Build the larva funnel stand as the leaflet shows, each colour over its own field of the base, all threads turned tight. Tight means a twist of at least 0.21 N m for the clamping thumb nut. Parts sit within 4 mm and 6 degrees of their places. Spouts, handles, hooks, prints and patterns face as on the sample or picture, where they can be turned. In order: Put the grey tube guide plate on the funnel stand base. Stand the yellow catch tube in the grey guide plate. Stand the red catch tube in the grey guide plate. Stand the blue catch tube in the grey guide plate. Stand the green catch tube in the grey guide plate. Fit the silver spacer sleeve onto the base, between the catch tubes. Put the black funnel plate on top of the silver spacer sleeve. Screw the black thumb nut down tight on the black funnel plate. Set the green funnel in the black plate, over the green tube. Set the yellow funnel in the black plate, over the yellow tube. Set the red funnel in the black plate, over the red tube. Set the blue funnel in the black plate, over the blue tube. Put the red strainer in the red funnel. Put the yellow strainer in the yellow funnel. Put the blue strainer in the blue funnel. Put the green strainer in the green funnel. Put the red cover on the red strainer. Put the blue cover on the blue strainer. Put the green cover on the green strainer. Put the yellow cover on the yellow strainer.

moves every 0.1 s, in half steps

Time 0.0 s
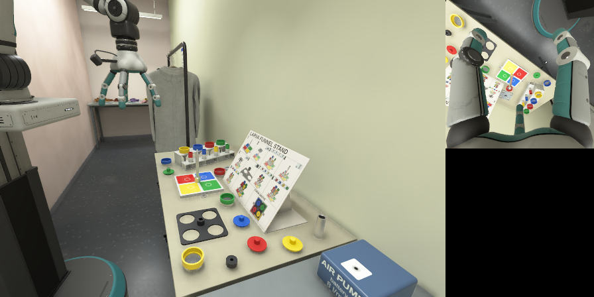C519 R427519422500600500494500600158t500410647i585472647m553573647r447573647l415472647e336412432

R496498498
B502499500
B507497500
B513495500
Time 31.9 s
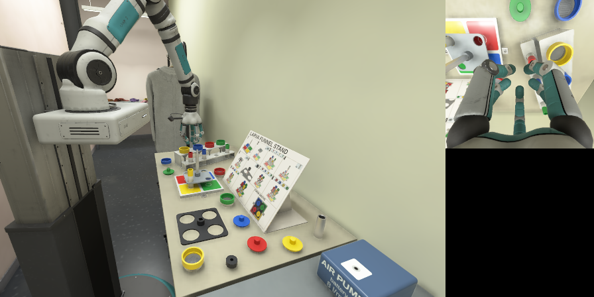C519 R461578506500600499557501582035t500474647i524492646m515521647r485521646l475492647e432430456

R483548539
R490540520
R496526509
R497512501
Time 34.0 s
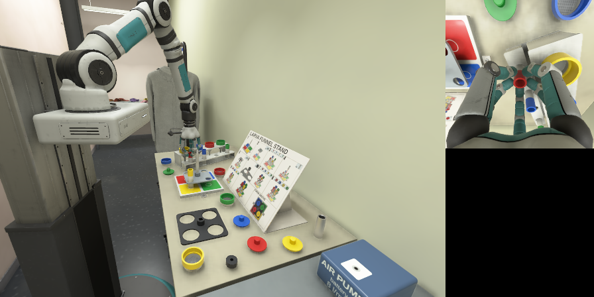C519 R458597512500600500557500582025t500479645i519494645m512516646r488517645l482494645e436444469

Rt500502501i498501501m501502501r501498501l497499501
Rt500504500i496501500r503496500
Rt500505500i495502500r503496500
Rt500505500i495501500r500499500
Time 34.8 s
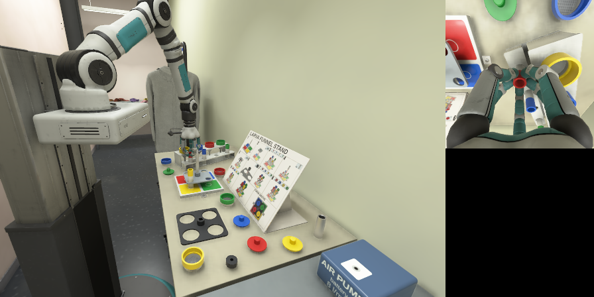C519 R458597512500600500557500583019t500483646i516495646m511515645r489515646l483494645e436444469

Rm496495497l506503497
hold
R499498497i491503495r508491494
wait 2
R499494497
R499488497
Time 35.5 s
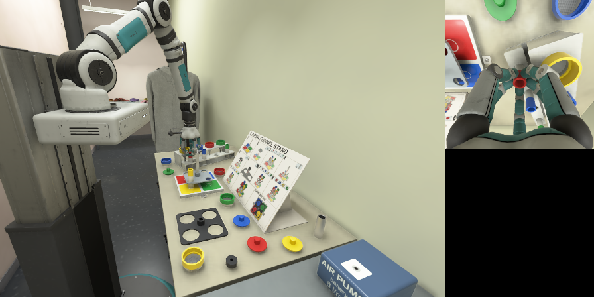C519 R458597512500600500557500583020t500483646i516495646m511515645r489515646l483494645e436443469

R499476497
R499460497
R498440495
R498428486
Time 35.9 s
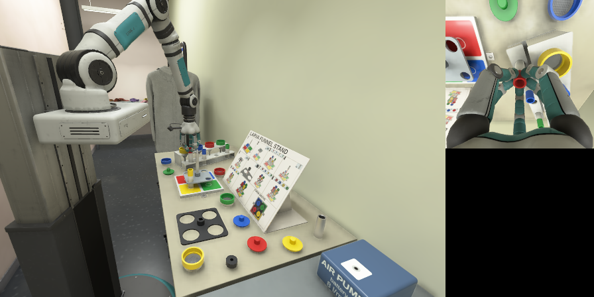C519 R458588511500600500557500583020t500483646i516495646m511515645r489515646l483494645e434438464

R500432464
R502442441
R503462419
R503480406m494495497r509490493
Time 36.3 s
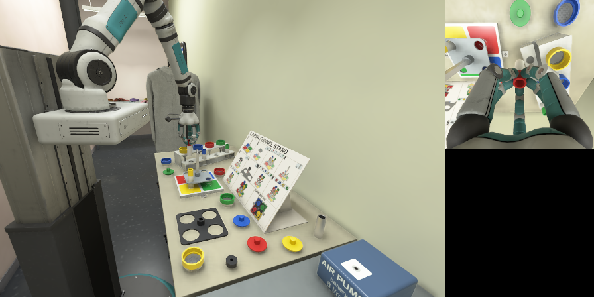C519 R459576500500600501557500583020t500483646i516495646m511515645r489515646l483494645e431427452

R503496402m495496497r508491494l506502497
R503506402
R503516411
R503524426
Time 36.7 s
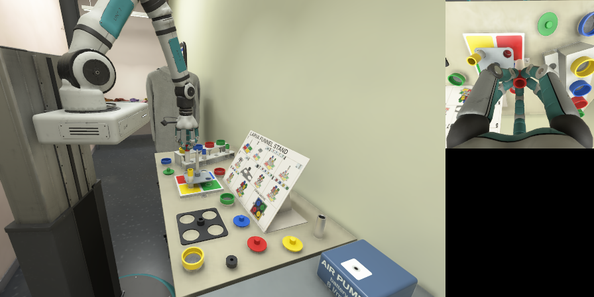C519 R460577479500600501557500582020t500483646i516495646m511515645r489515646l483494645e432423443

R501528447
R500528467
R499520484
R499510493
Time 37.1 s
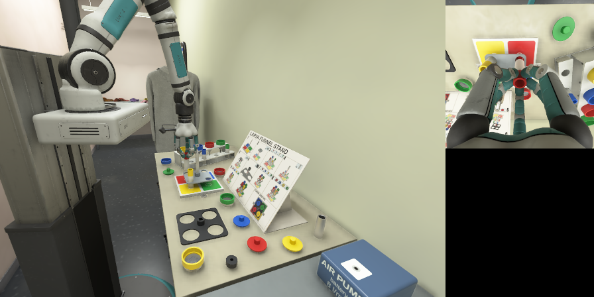C519 R460583471500600500557500582020t500483646i516495646m511515645r489515646l483494645e437425444

R497504496
R499502497
hold
hold
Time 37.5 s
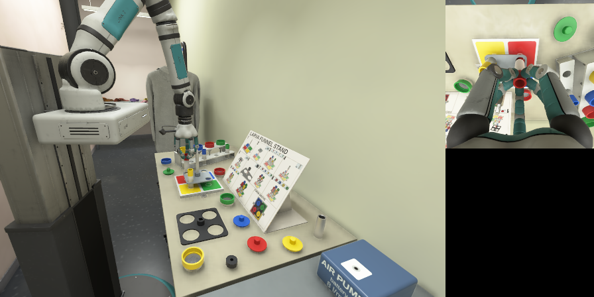C519 R460584471500600500556500583020t500483646i516495646m511515645r489515646l483494645e437425445

hold
R498500499
R498506499
R498510499
R498510499
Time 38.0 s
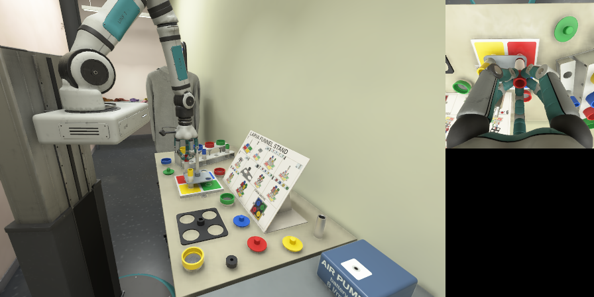C519 R460586471500600500557500583020t500483646i516495646m511515645r489515646l483494645e438426446

R499508497
R499508497i492502496r509491493
R498510499
R498510499
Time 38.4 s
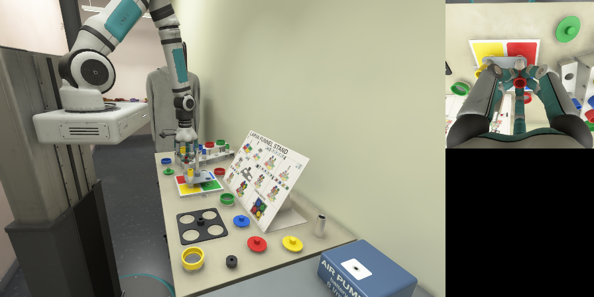C519 R460588471500600500557500582020t500483646i516494646m511515645r489515646l483494645e439428448

R499510497
R499508497
R499508497
R499510497
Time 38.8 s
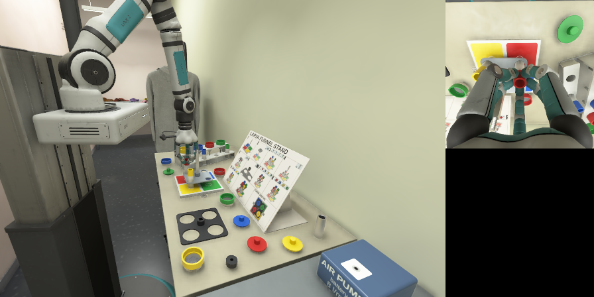C519 R460591471500600500557500582020t500483646i516494646m511515645r489515646l483494645e441430449

R499510497
R498510499
R498510499
R499510497
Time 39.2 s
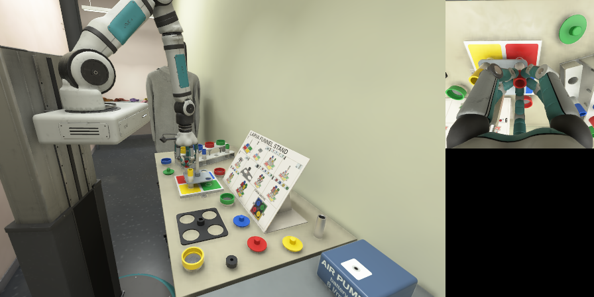C519 R460593471500600500557500582020t500483646i516494646m511515645r489515646l483494645e442432451

R499508497
R499506497
hold
R498500499
hold
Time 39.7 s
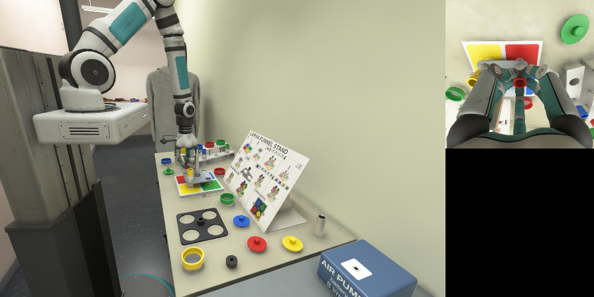C519 R460595471500600500557500582020t500483646i516494646m511515645r489515646l483494645e443433452

hold
Rt500504498i495502497m497497498r505494496l503502498
R499498497t500501500i499500500m499500500r501499500l501500500
Rt500499500i501500500m500501500r500501500l499500500
R497498496
R497496496t500499500i501500500m500501500r500500499l499500500
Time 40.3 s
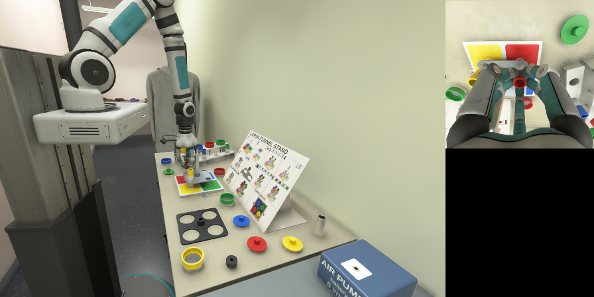C519 R460594471500600500557500582023t500482646i518494646m512516645r488516647l482494645e443433452

R498490499t500499500i501499500m501501500r500501500
R498476499t500497500i503499500m502503500r498503500l497499500
R497462501t500499500i500500499m501501500r500501500l499500500
R491450509t500496500i504499500m502503500r498503500l496499501
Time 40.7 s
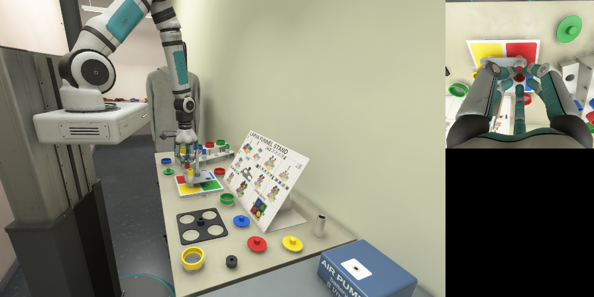C519 R460588472500600500557500582027t500480646i519494646m513518645r487518647l480493645e441429449

R484444523t500496500i504499500m502502501l496499501
R485456548t500496500i504499501m501502501r498502500
R492472572i503499501m501501501
R509486587l499500501
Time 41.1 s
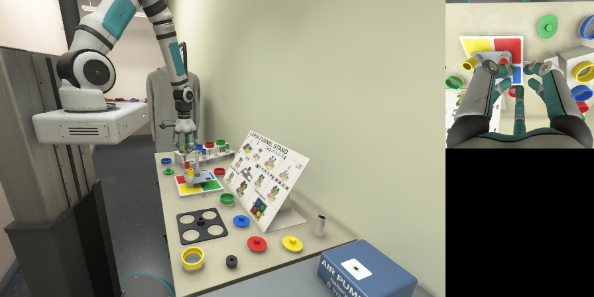C519 R458580484500600500556500583033t500475646i523492647m515520646r485520647l476492646e433425448

R526494593
R537496593
R540498591
R541502589
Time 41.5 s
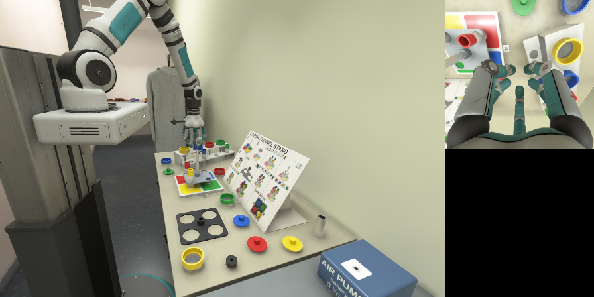C519 R465580503500600500557501583034t500475646i524492647m515520647r485520647l476492647e435431456

R540506588
R537514580
R532522567
R524526547
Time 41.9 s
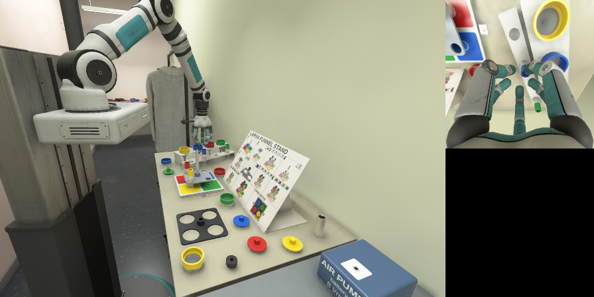C519 R474584522499600499556501583034t500475646i524492647m515520647r485520647l476492647e439442465

R513526528
R505518513
R501510503
hold
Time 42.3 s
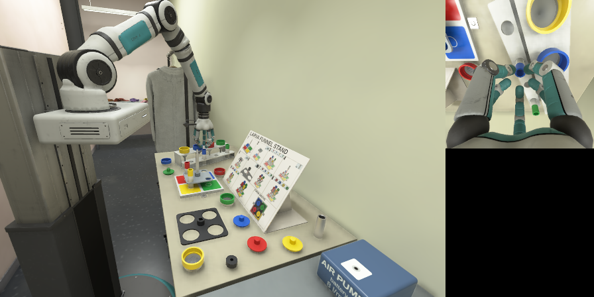C519 R475588525500600500556500583034t500475646i524492647m515520647r485520647l476492647e441447469

R499500497
hold
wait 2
R496502498
R498506499
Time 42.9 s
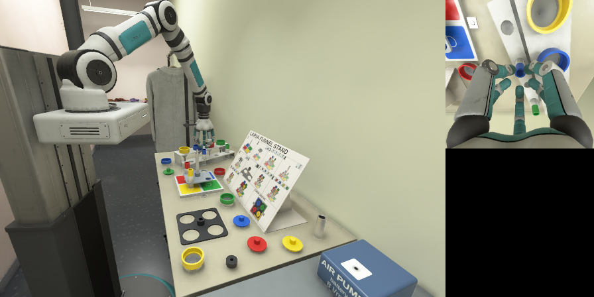C519 R475589525500600500557500583034t500475646i524492647m515520647r485520647l476492647e441447469

R498516499
R498524499
R496528498
R499526497t500501501i498501500m499499500r501499500l502501500
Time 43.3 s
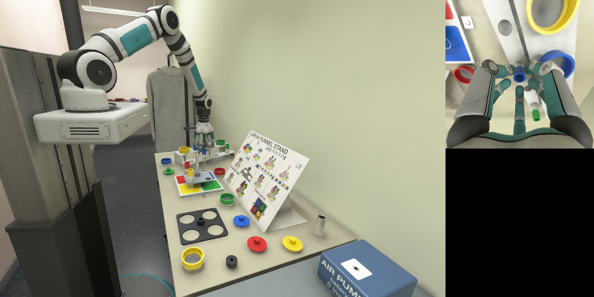C519 R475594525500600500557500583034t500475646i524492647m515520647r485520647l476492647e442451471

R499518497t500500501i499500500l501500500
R499508497t500503499i494502498m496495498r504495498l506502498
Rt500502500i498501500m499499500r501499500l502500500
Rt500502499i498501499m499499499r501498499l502501499
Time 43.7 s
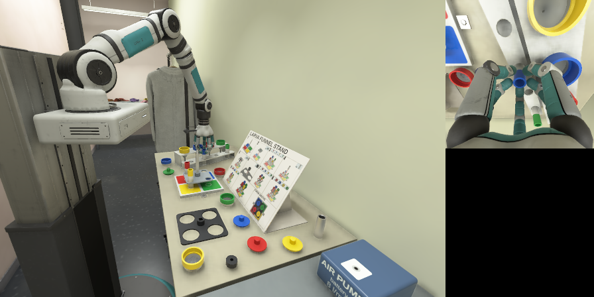C519 R475597525500600500557500583028t500477646i521493646m513517646r487518646l479493646e443453472

Rt500505498i494502497m496495497r504495497l506502497
Rt500502501i498500501m499499501r501499501l502501501
Rt500503501i498501501m499499501r501499501l502501501
Rt500503501i503499501m502503501r498503501l497499501
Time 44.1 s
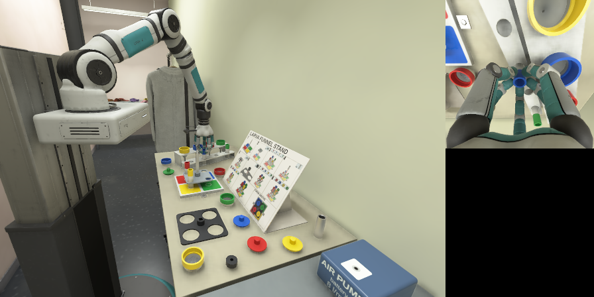C519 R475597525500600500557500583023t500481647i518494646m512516646r488516646l482494646e443453472

Rt500505500
Rt500501500i499500500m500499500r501499500l501500500
Rt500503497i492503497m495493497r505493497l508503497
Rt500507495i486505494m492489494r508488494l514504494
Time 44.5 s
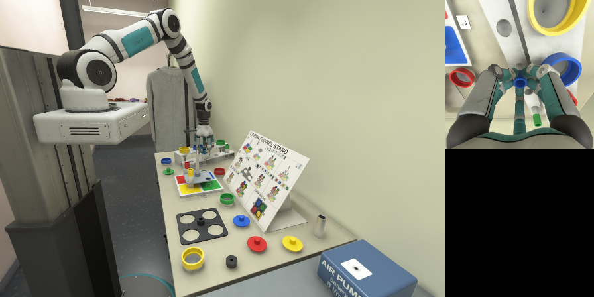C519 R475597525500600500557500583021t500483646i517495646m512515646r489515646l483495646e443453472

Rt500510494i486505492m491488493r509488493l514505492
Ri488504493l513504493
hold
hold
R498494499m492490493
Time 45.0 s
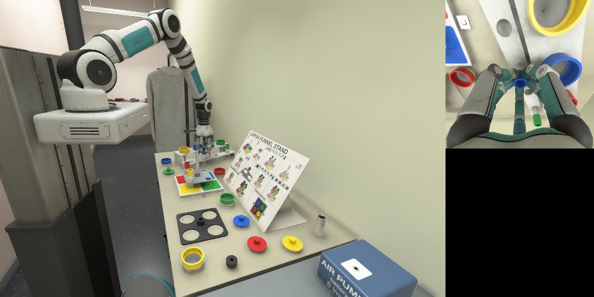C519 R475597525500600500557500583019t500484645i516495645m511515646r489515646l484495645e443453472

R498486499
R496470498
R497454496500502500500
R499436488500504500500t500508496i488503493
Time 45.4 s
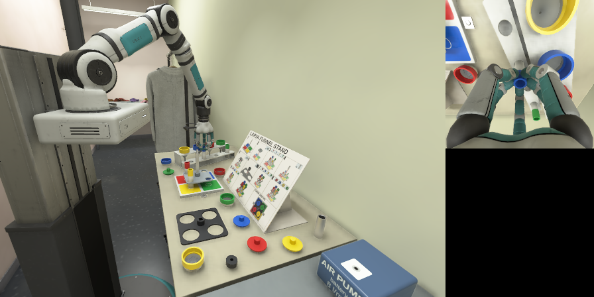C519 R475591525500600500557500582019t500484645i516495645m511515646r489515646l484495645e442449470

R500424478500508500500
R503430453500512500500
R504448427500516500500
R505468407500518500500
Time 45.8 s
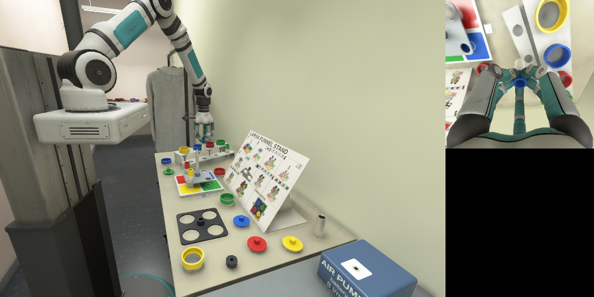C519 R476577516500600500564500577019t500484646i516494645m511515645r489515646l484494645e439437460

R508484397500520500500
R508496393498522499500
R507504394498522499500
R505516402500518500500
